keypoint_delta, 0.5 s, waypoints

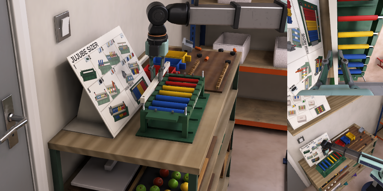R 42 537 1378, 0 100 1, 96 0 -28, 14. Base. Camera 1526, 0 41 91, 100 1 0

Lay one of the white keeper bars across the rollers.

R500528500514499496487499504 B500500500
